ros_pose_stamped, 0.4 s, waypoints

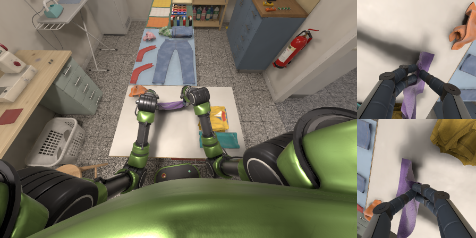R 534 -121 974, 24 5 -97, -91 -33 -24, 0, tips 0 -9 143, 12 0 146, -12 3 145. L 533 72 976, 24 -5 -97, 97 7 24, 2, tips 0 12 145, 12 -7 147, -12 -5 146. Base. Head -9 63. Camera 95 -10 1613, 45 -7 -89, -15 -99 0
right_pose: {position: {x: 0.5342, y: -0.1207, z: 0.9737}, orientation: {x: -0.810, y: 0.574, z: -0.085, w: 0.090}}
right_gripper: {position: 0.0000}
right_thumb: {thumb_x: 0.0000, thumb_y: -0.0092, thumb_z: 0.1433}
right_index: {index_x: 0.0115, index_y: -0.0001, index_z: 0.1463}
right_middle: {middle_x: -0.0115, middle_y: 0.0030, middle_z: 0.1455}
left_pose: {position: {x: 0.5332, y: 0.0719, z: 0.9763}, orientation: {x: 0.679, y: 0.723, z: 0.066, w: 0.107}}
left_gripper: {position: 0.0015}
left_thumb: {thumb_x: 0.0000, thumb_y: 0.0124, thumb_z: 0.1452}
left_index: {index_x: 0.0115, index_y: -0.0072, index_z: 0.1474}
left_middle: {middle_x: -0.0115, middle_y: -0.0053, middle_z: 0.1464}
base: {forward: 0.0000, left: 0.0000, turn_left: 0.000}
head: {pan: -0.152, tilt: 1.100}

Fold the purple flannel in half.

right_pose: {position: {x: 0.5341, y: -0.1208, z: 0.9757}, orientation: {x: -0.810, y: 0.574, z: -0.084, w: 0.090}}
right_thumb: {thumb_x: 0.0000, thumb_y: 0.0134, thumb_z: 0.1302}
right_index: {index_x: 0.0115, index_y: -0.0200, index_z: 0.1343}
right_middle: {middle_x: -0.0115, middle_y: -0.0149, middle_z: 0.1352}
left_pose: {position: {x: 0.5332, y: 0.0719, z: 0.9785}, orientation: {x: 0.679, y: 0.723, z: 0.066, w: 0.107}}
left_gripper: {position: 0.0000}
left_thumb: {thumb_x: 0.0000, thumb_y: -0.0151, thumb_z: 0.1289}
left_index: {index_x: 0.0115, index_y: 0.0160, index_z: 0.1341}
left_middle: {middle_x: -0.0115, middle_y: 0.0156, middle_z: 0.1347}
base: {forward: 0.0001, left: 0.0002, turn_left: 0.000}
